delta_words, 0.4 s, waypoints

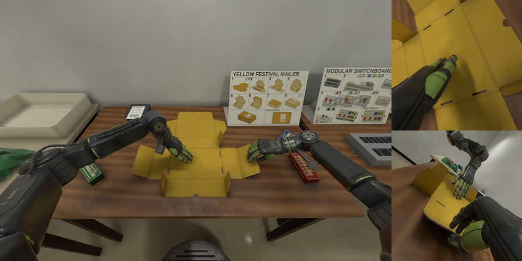R 250 546 358, -47 88 3, -88 -47 3, 6, tips 15 34 125, 21 57 126, 4 54 126, -12 52 122, -28 53 109. L -120 552 367, -38 92 -8, -89 -39 -22, 30, tips 55 -104 74, 27 -143 97, 4 -154 102, -17 -142 101, -39 -120 88. Base. Head 0 45. Camera 585, 0 71 71, 100 0 0

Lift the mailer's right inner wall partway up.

R down 1 tipaway 0 close 6t501513496i499492497m501496498r500499499l500498500 L left 3 down 5 near 1 tipnear 1 tipleft 2 close 2t501500500i500500500m497504504r499497496l499498497 B500500500
